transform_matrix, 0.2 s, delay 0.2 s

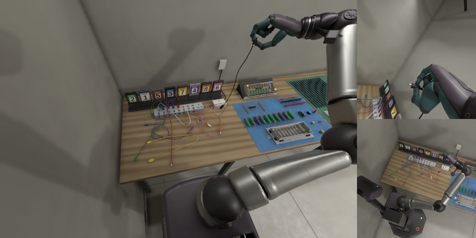R 493 -235 517, 31 59 -75, 46 59 66, 1, tips 16 35 106, 19 56 108, 7 45 62, -10 43 55, -22 42 51. Base. Camera 15 136 762, 60 -12 -79, -19 -98 0
matrix: -0.831 0.465 0.306 0.493 0.548 0.595 0.588 -0.235 0.091 0.656 -0.749 0.517; gripper: 0.001; thumb: 0.016 0.035 0.106; index: 0.019 0.056 0.108; middle: 0.007 0.045 0.062; ring: -0.010 0.043 0.055; little: -0.022 0.042 0.051
base: 0.000 0.000 0.000

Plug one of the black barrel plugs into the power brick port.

matrix: -0.866 0.319 0.386 0.516 0.463 0.803 0.376 -0.276 -0.190 0.504 -0.842 0.414; gripper: 0.000; thumb: 0.018 0.055 0.093; index: 0.023 0.036 0.092; ring: -0.011 0.043 0.056
